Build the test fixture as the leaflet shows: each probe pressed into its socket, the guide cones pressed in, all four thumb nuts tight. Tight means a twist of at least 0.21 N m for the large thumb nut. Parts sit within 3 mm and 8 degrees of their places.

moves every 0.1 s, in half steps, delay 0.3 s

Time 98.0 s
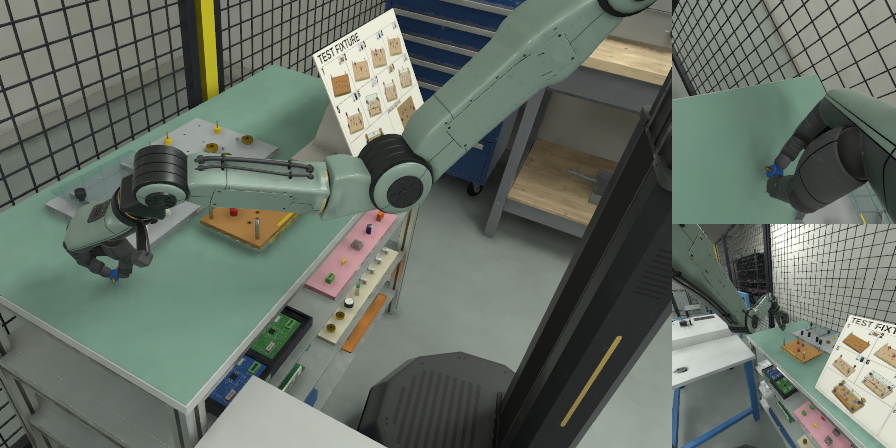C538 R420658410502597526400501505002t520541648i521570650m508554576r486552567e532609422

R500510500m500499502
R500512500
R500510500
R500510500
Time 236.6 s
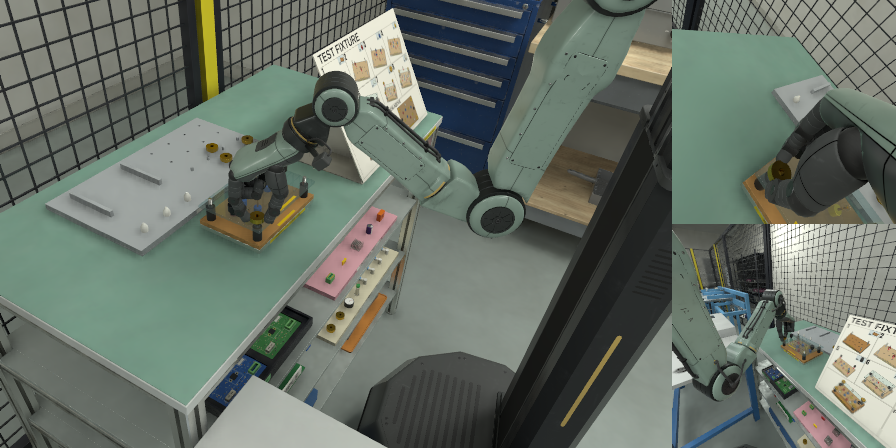C538 R476647440500600500400500504011t520535649i521576650m508554584r487550575e581633441

Rt490500500i508500500
Rt484505500i514495500
Rt483509500i515492500
Rt490509500i509492499
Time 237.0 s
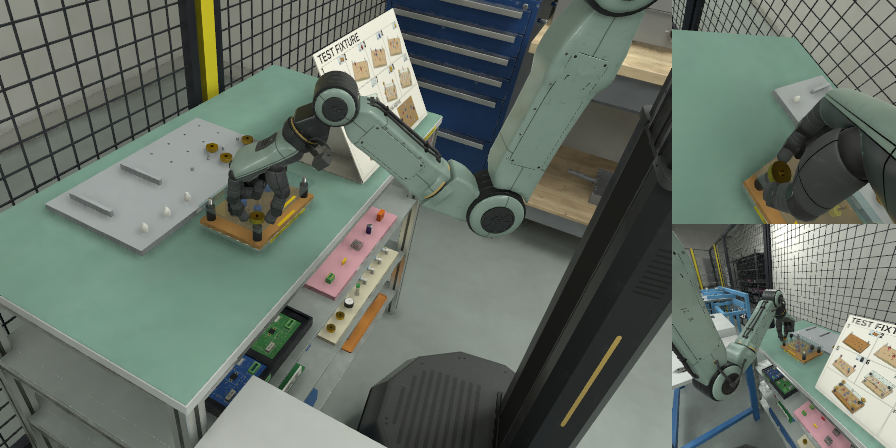C538 R476647440500600500400500504016t519532649i522580651m508554584r487550575e581632441

Rt499509500i501492499
Rt507509499i496491498
Rt508509499i494491498
Rt509506500i496495499
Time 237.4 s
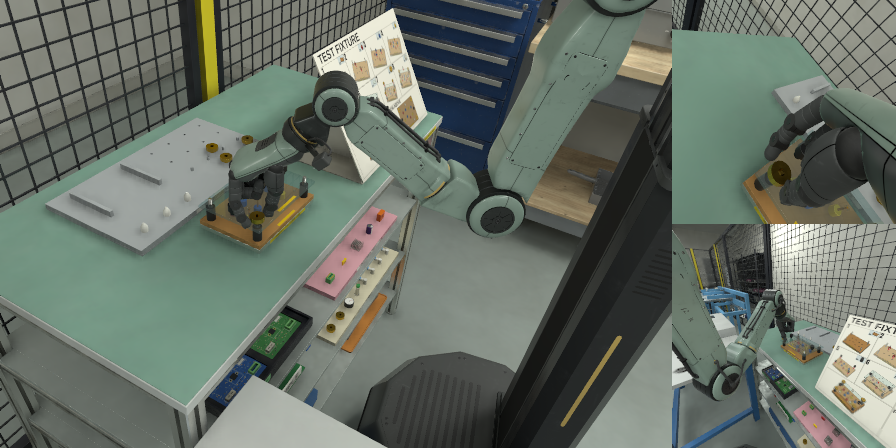C538 R476647440500600500400500504003t501540649i538572650m508554584r487550575e581632441

Rt509505500i496496499
Rt510504499i495496498
Rt511505499i494496498
Rt512505498i494496497
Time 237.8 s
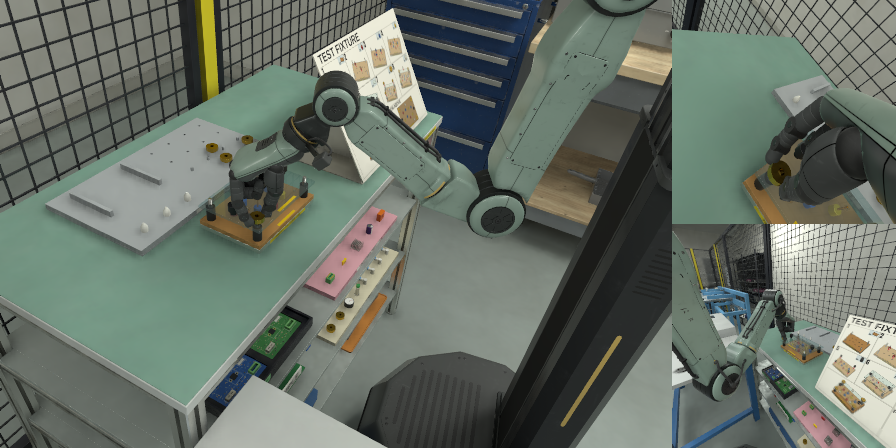C538 R477647440500600500400500504000t504542649i534569650m508554584r487550575e581633441

Rt512506498i493495497
Rt512507497i493494497
Rt511508498i495493498
hold
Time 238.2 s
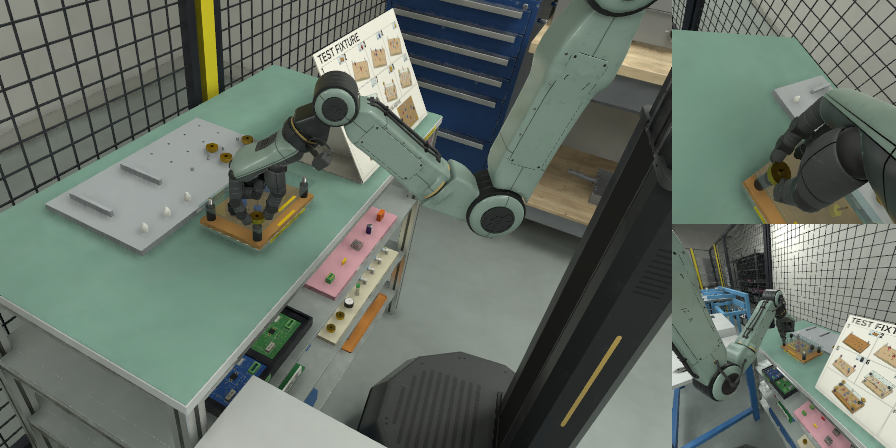C538 R476647440500600500400500504006t509538649i529573651m508554584r487550575e581632441

Rt504499500i498502500
Rt503496500i499504500
Rt501496500
Rt494498500i506502500
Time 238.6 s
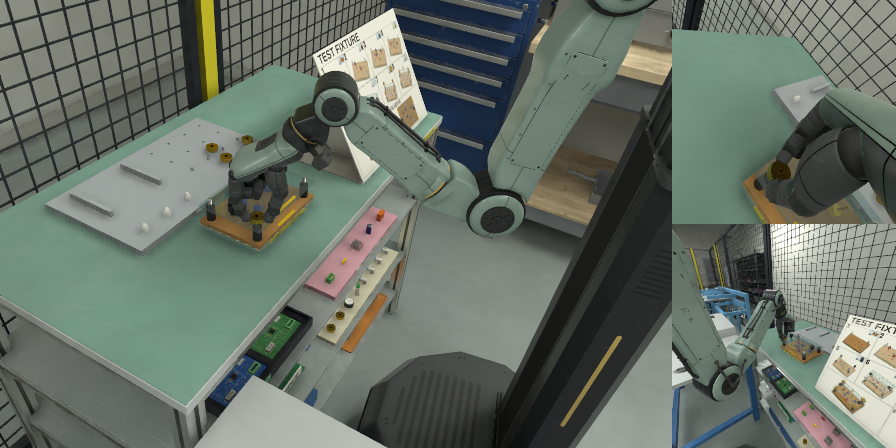C538 R476647440500600500400500504010t519536649i521576650m508554584r487550575e581633441

Rt486503500i512498500
Rt483507500i516493500
Rt487510500i512491500
Rt495509499i504492499
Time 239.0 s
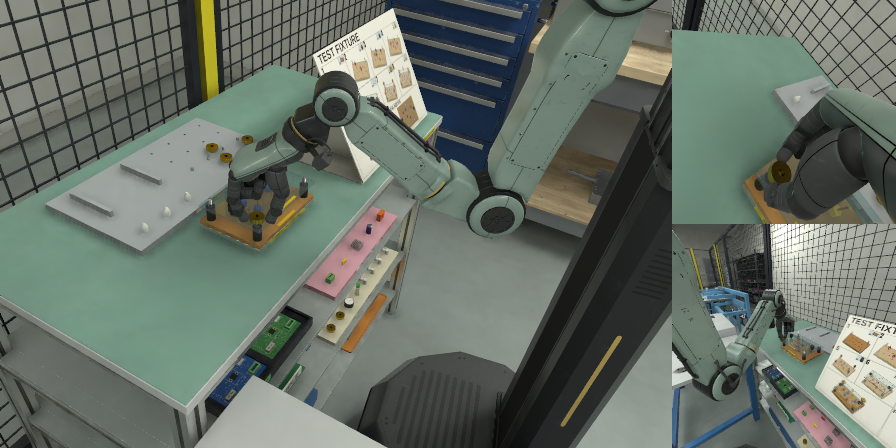C538 R476647440500600500400500504016t517532649i524580650m508554584r487550575e581632441

Rt503510499i497491498
Rt508509499i494491498
Rt509506500i496494499
Rt509505500i496495499
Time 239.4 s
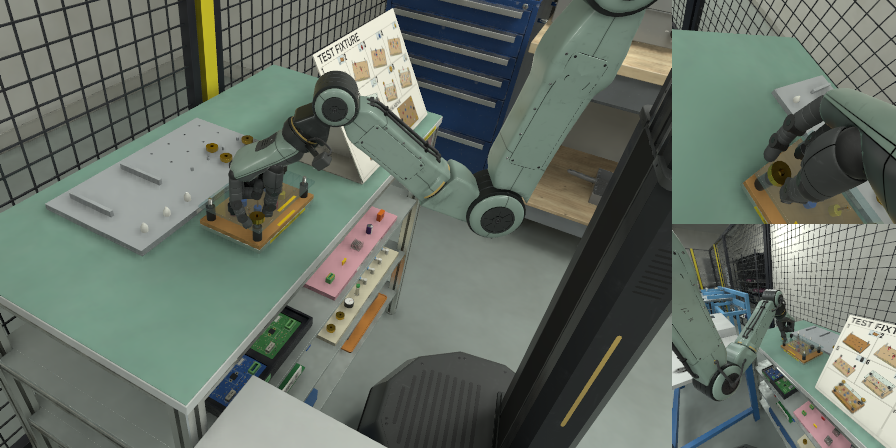C538 R476647440500600500400500504000t502542649i538570650m508554584r487550575e581632441

Rt509504499i495496498
Rt510504499i494496498
Rt512504498i494496497
Rt513506498i494495497
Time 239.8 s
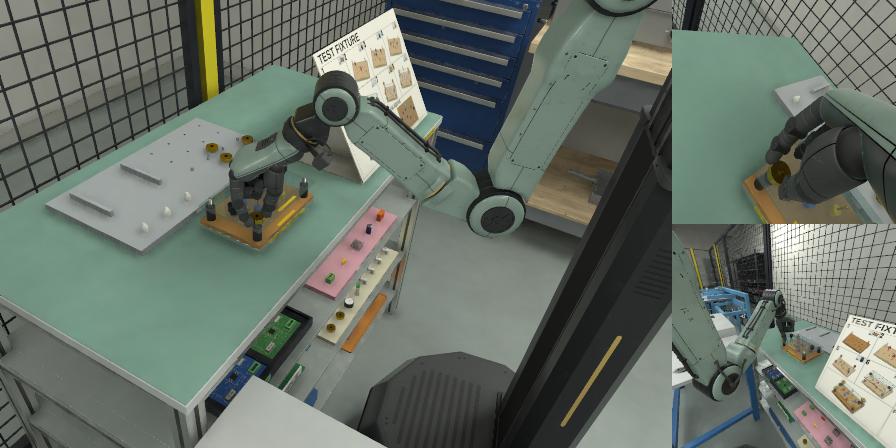C538 R476647440500600500400500504000t504542649i534569651m508554584r487550575e581632441

Rt513507498i493494498
Rt512508498i494493498
Rt510509498i496492498
Rt505500499i497500499
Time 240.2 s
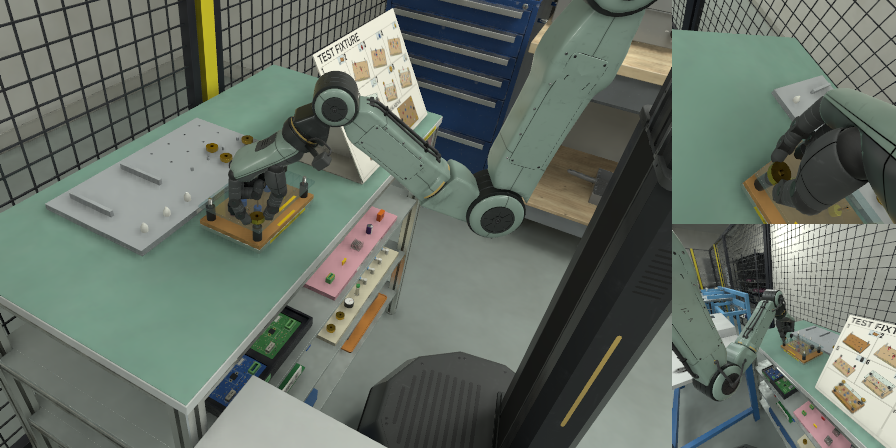C538 R476647440500600500400500504008t512537649i527574650m508554584r487550575e581633441

Rt503497499i499503499
Rt501496500i499504500
R500500500t497497500i503503500
Rt489500500i510499500
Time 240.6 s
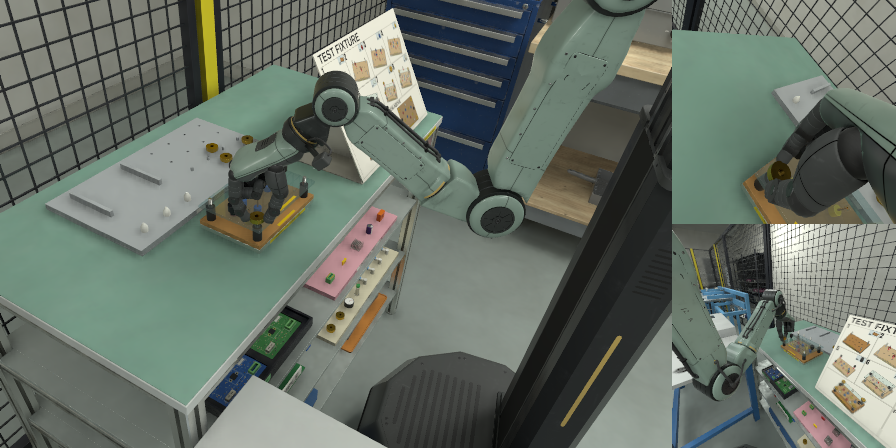C538 R476647440500600500400500504012t520535649i520577651m508554584r487550575e581632441

Rt483506500i515494500
Rt484509500i514491500
Rt492510500i507492500
Rt501509500i500492499
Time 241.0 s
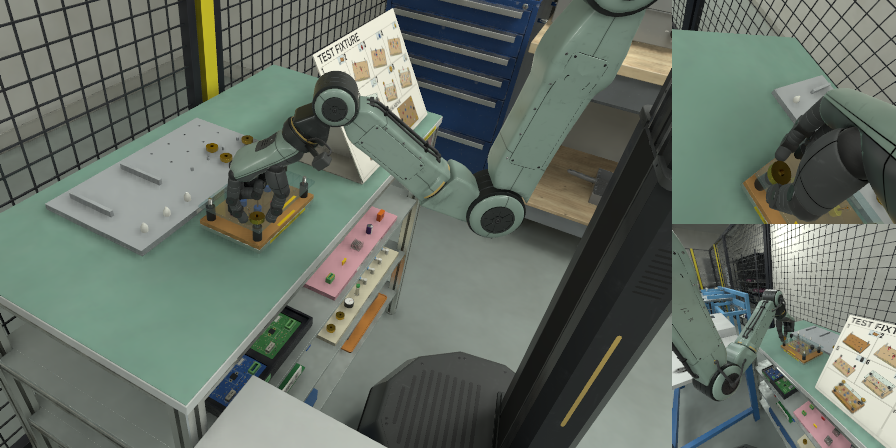C538 R476647440500600500400500504015t513532649i528579650m508554584r487550575e581632441

Rt507510499i495491498
Rt508509499i495491498
Rt509506499i496494498
Rt509505500i495495498
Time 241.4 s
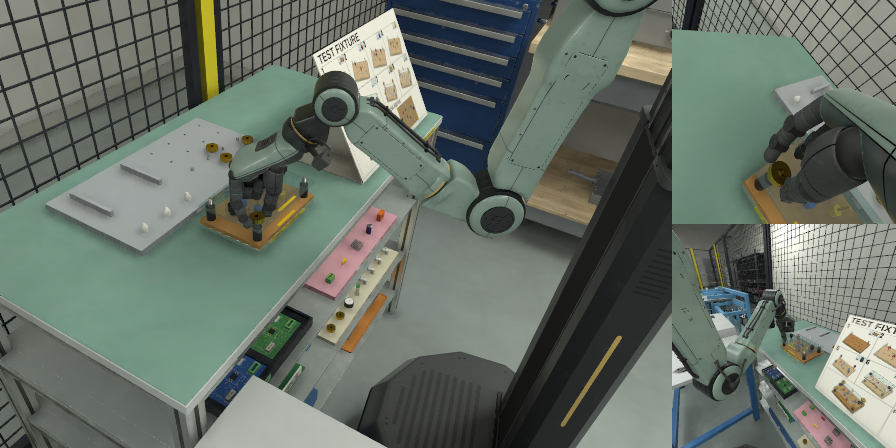C538 R476647440500600500400500504000t502542649i537569650m508554584r487550575e581632441

Rt510505499i494496497
Rt512505499i494496498
Rt513505498i493496497
R500500500t514506498i493494498
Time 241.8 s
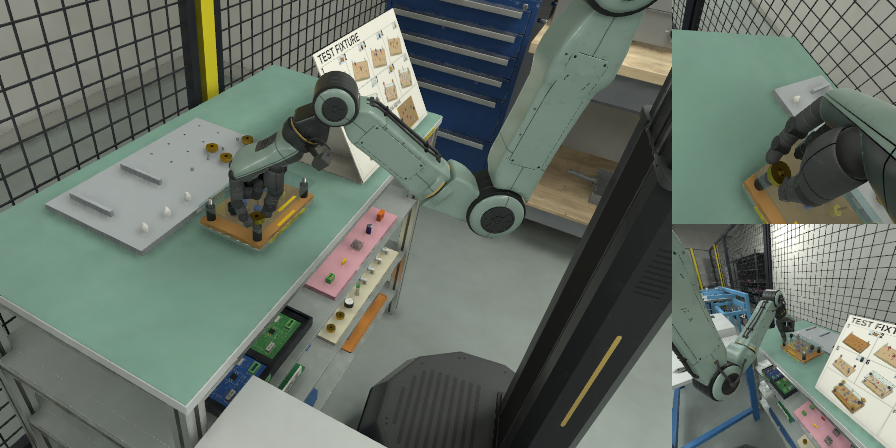C538 R476647440500600500400500504002t504541649i534570651m508554584r487550575e581632441

Rt513508498i493493498
Rt511510498
hold
Rt503499499i499501499
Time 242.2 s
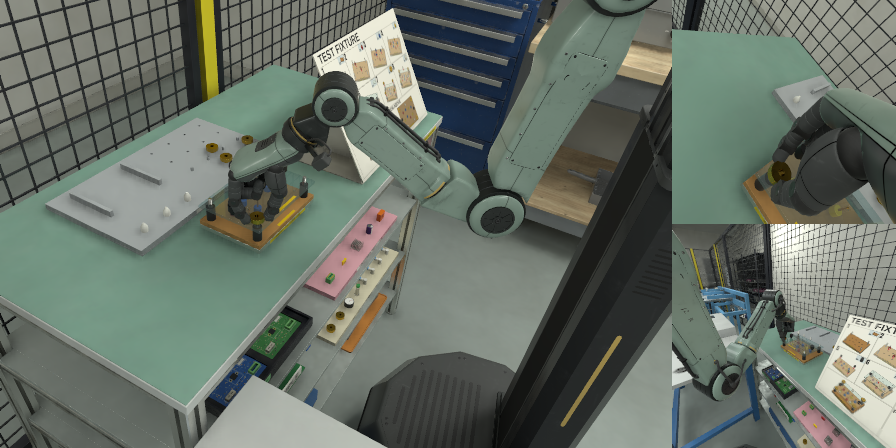C538 R476647440500600500400500504010t514535649i525575651m508554584r487550575e581633441

Rt501496499i499504499
Rt499497499i500504499
Rt492499500i506501500
Rt485504500i513497500
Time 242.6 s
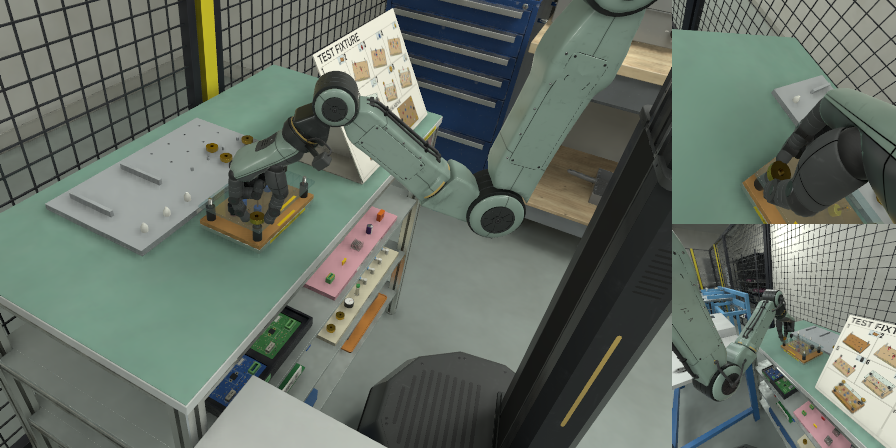C538 R476647440500600500400500504013t520534649i521577651m508554584r487550575e581632441

Rt483509500i516492500
Rt489510500i511491500
Rt498509499i503491499
Rt505509499i496491498
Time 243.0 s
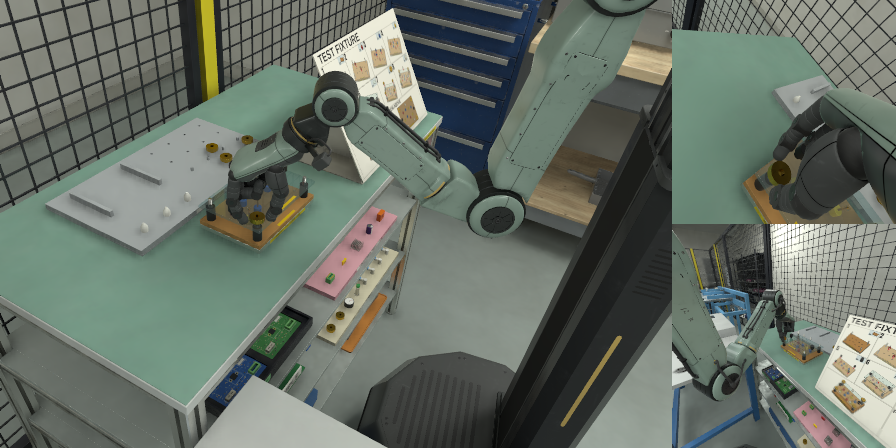C538 R476647440500600500400500504013t509534649i531578650m508554584r487550575e581632441

Rt508510499i494491498
Rt509506500i496495499
Ri496496499
Rt510505499i495496498
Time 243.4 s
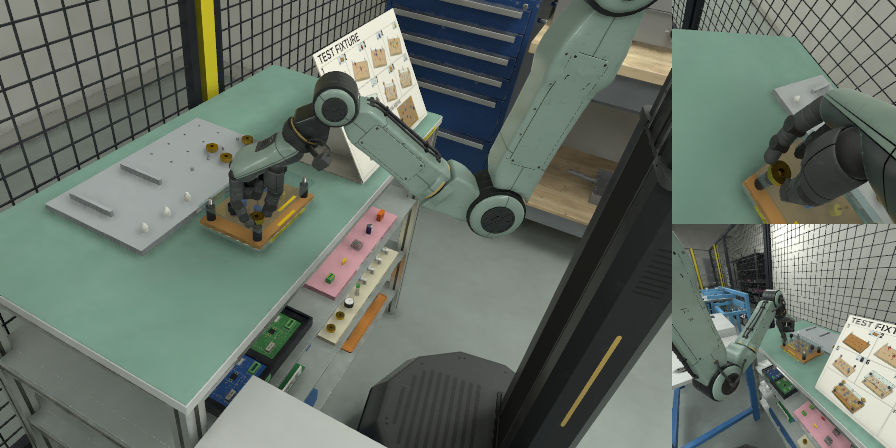C538 R476647440500600500400500504000t503542648i536568650m508554584r487550575e581633441

Rt511505499i494496498
Rt512506498i494496497
Rt512506498i493495498
Rt512508498i493494498
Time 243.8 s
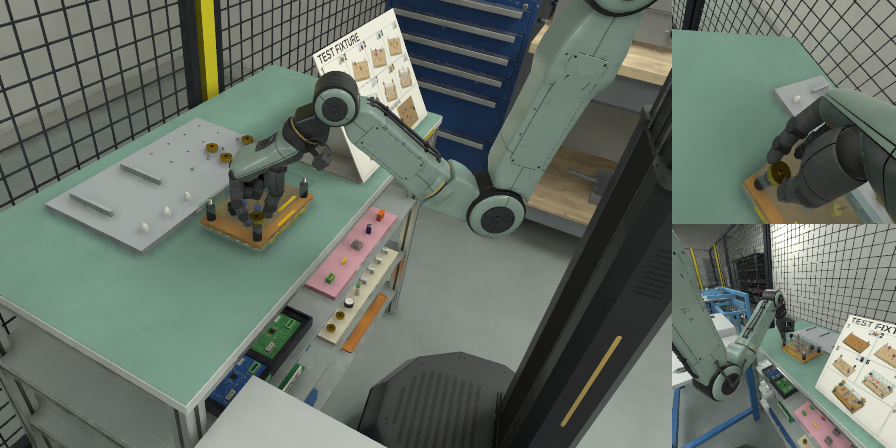C538 R476647440500600500400500504003t506540649i533570651m508554584r487550575e581632441

Rt511509498i494493498
Rt509510497
Rt504500499i498501499
Rt502497499i499504499
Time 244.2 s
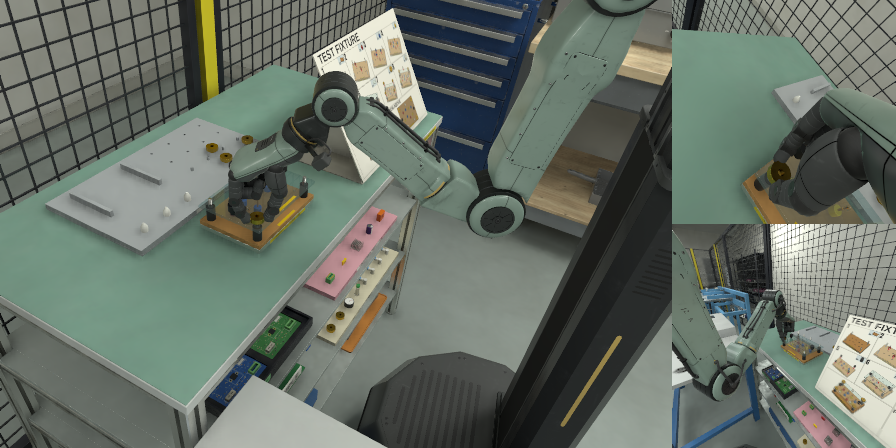C538 R476647440500600500400500504010t516536649i523575651m508554584r487550575e581633441

Rt501496500i499505500
Rt496498500i504503500
Rt488501500i511499500
Rt483507500i516494500
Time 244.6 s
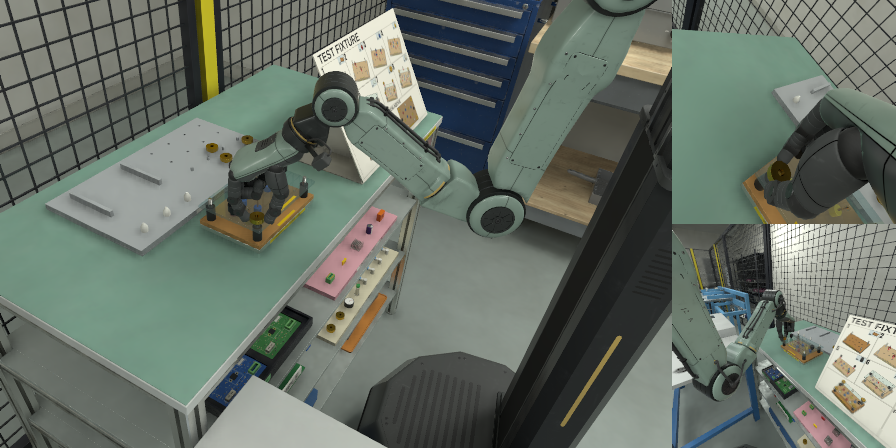C538 R476647440500600500400500504014t520533648i520578650m508554584r487550575e581633441

Rt485509500i514491500
Rt494509500i506491500
Rt502509500i498491499
Rt507510499i494491498
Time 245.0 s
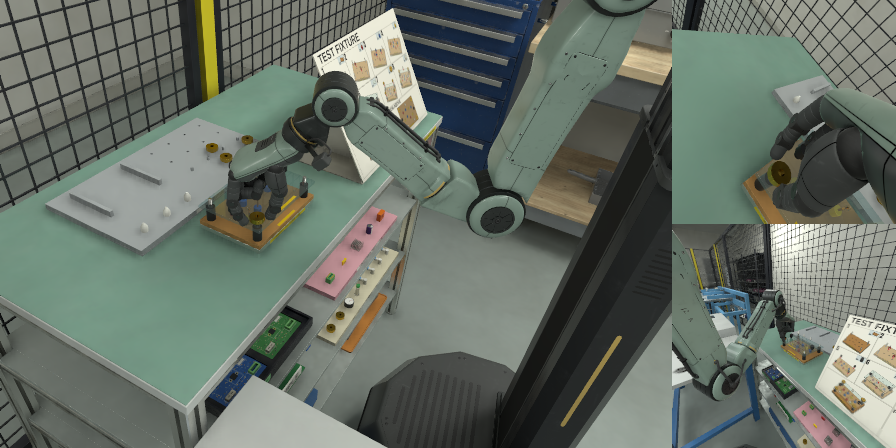C538 R476647440500600500400500504011t506536649i535576650m508554584r487550575e581632441

Rt509507499
Rt508505499i496495498
Rt509505499i496496498
R500500500t510504499i495496498
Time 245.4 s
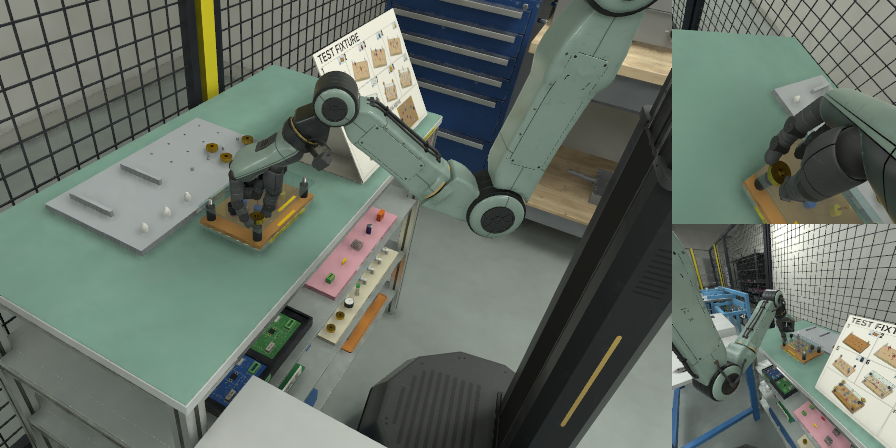C538 R476647440500600500400500504000t503543649i535568650m508554584r487550575e581632441

Rt512505499i494496498
Rt513505499i493496498
Rt513506498i493495497
Rt512508497i493493497
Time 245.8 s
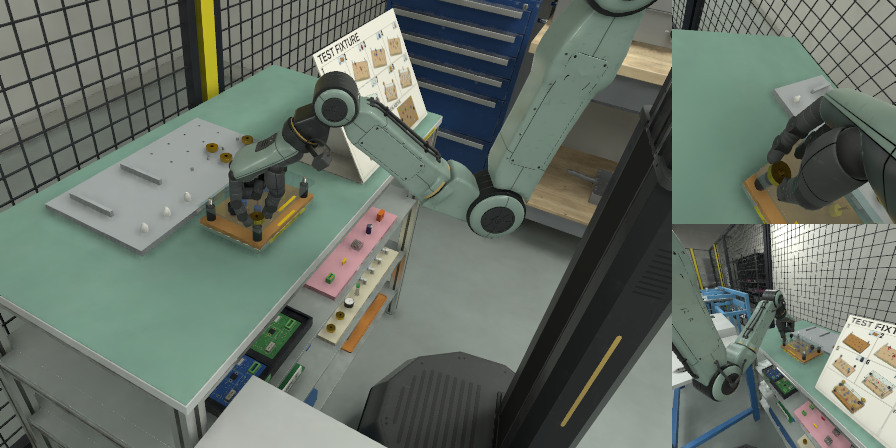C538 R476647440500600500400500504004t506540649i532571650m508554584r487550575e581633441

Rt511509497
Rt506500500i497500500
Rt503498500i499502500
Rt501496500i499504500
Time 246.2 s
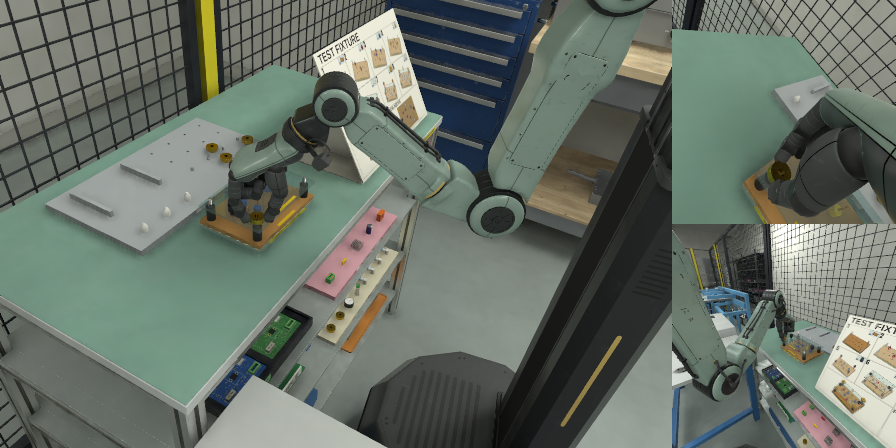C538 R476647440500600500400500504011t517535649i522576650m508554584r487550575e581633441

Rt498497500i502503500
Rt490500500i508500500
Rt484505500i514496500
Rt483509500i515492500
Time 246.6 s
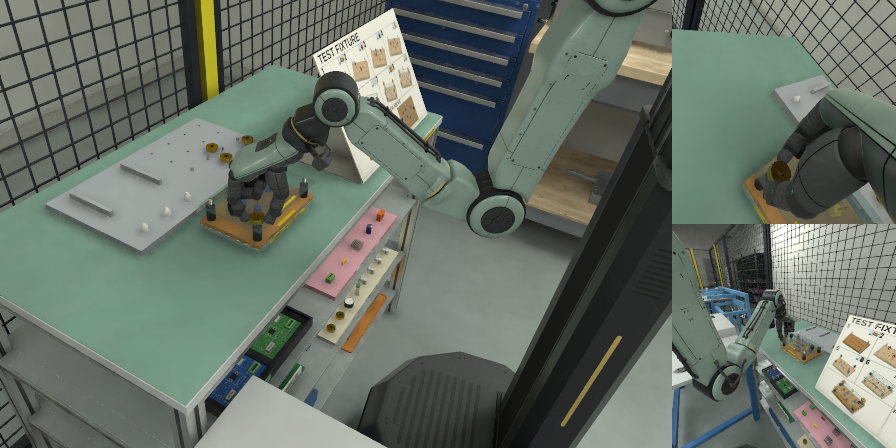C538 R476647440500600500400500504015t521532649i520579650m508554584r487550575e581633441

Rt490509499i509491499
Rt499509499i501491499
Rt507509499i496491498
Rt508509499i494491498
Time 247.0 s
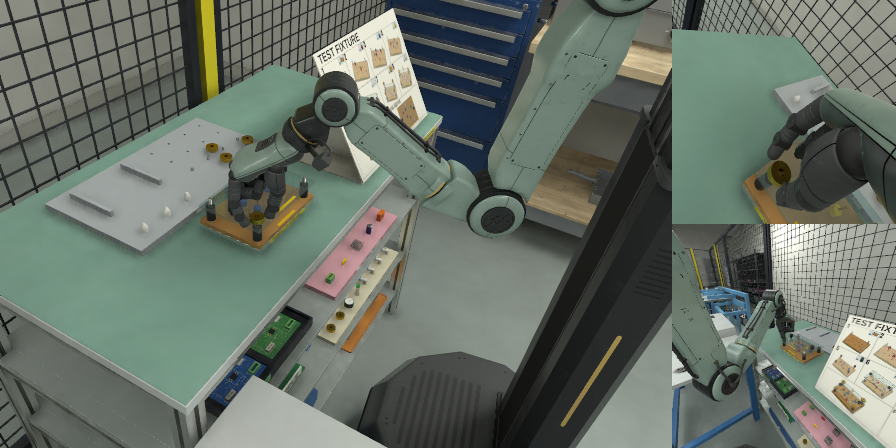C538 R476647440500600500400500504008t502537649i537574651m508554584r487550575e581633441

Rt509506500i496494498
Rt509505500i496495498
Rt510504500i495495498
Rt511504499i493496498
Rt513505498i493496497
